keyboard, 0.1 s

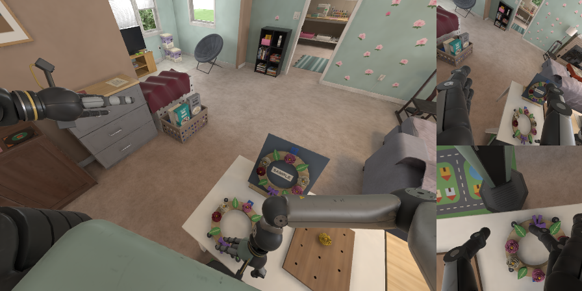R 89 697 66, -19 97 -18, -79 -4 61, 68, tips 0 -44 145, 23 102 129, 0 42 147, -23 95 135. L -304 244 394, 50 42 76, 86 -34 -37, 126, tips 0 76 145, 23 -74 147, 0 -74 147, -23 -74 147. Base. Camera 861, 0 73 68, 100 0 0

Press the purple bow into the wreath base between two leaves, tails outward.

-
